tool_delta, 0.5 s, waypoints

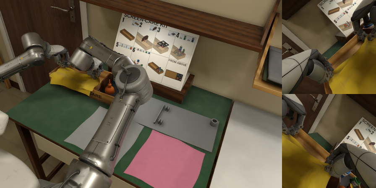R -173 710 937, 7 99 15, 29 -17 94, 0, tips 18 46 133, 26 62 135, 7 62 135, -11 47 60. L -349 710 1016, 7 99 15, -53 16 -83, 0, tips 18 -48 132, 26 -61 135, 6 -58 134, -11 -47 60. Base. Camera 800, 6 65 76, 100 -9 0

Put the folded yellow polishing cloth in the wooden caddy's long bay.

R497526529499500500500t501513495i498493497m500494497r500500500 L497475530502500500500t500490496i499508497m500505498r500500500 B500500500
